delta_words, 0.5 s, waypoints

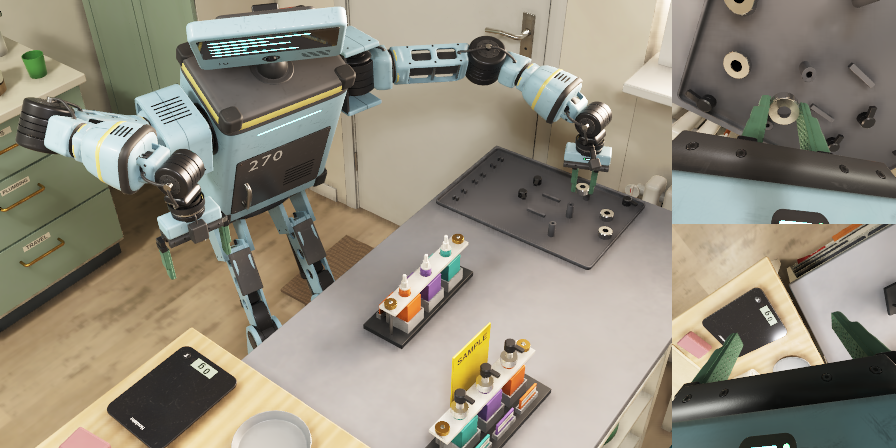R -332 1037 1185, 0 100 0, 83 0 55, 110. L 569 1286 1687, 1 100 0, -95 1 31, 33. Base. Camera 1362, -4 63 78, 100 6 0

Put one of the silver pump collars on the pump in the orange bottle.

R right 0 tipaway 0 L left 69 up 52 near 72 ccw 22 close 33 B500500500
